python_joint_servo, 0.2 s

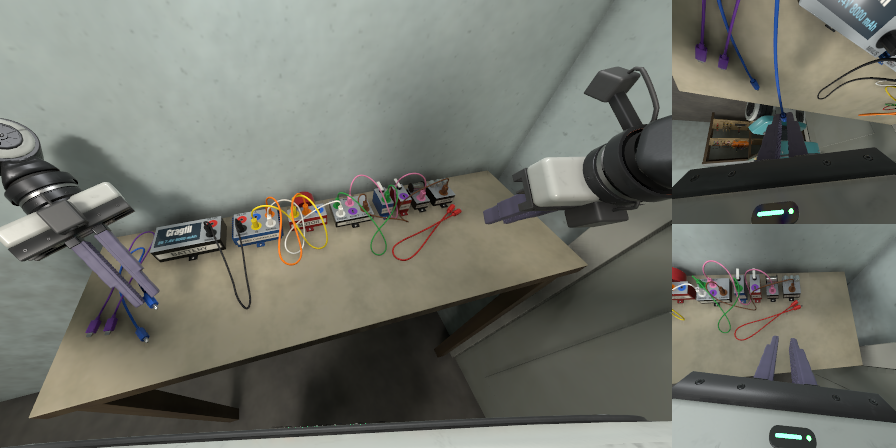R joints 127 78 -113 139 80 -79 62, 410 -289 1036, 47 0 -88, 0 -100 0, 21. L joints 79 71 -84 94 130 -102 73, 323 292 975, -50 -52 -69, 72 -69 0, 11. Torso joints 373. Base. Head -2 50. Camera 147 -3 1338, 65 -3 -76, -4 -100 0
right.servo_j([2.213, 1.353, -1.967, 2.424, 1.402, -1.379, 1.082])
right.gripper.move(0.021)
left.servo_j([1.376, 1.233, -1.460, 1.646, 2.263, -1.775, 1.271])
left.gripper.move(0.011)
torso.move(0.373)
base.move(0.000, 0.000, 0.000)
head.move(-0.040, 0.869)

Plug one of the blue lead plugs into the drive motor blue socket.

left.servo_j([1.492, 1.214, -1.394, 1.801, 2.247, -1.763, 1.503])
left.gripper.move(0.000)
